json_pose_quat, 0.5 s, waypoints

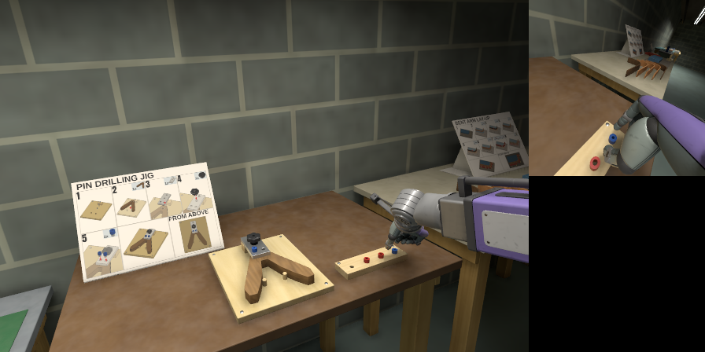R 630 -243 60, 42 -2 -91, -5 -100 0, 13, tips 15 25 122, 15 70 123, 6 36 87, -9 32 78, -18 33 70. Base. Camera 237 531 541, 74 -60 -31, -64 -76 -7
{"arm": {"position": [0.630, -0.243, 0.060], "rotation": [0.006, 0.976, -0.024, 0.214], "gripper": 0.013, "thumb": [0.015, 0.025, 0.122], "index": [0.015, 0.070, 0.123], "middle": [0.006, 0.036, 0.087], "ring": [-0.009, 0.032, 0.078], "little": [-0.018, 0.033, 0.070]}, "base": [0.000, 0.000, 0.000]}

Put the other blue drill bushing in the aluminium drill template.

{"arm": {"position": [0.629, -0.253, 0.043], "gripper": 0.011, "thumb": [0.015, 0.027, 0.122], "index": [0.015, 0.065, 0.123], "ring": [-0.009, 0.031, 0.078]}}
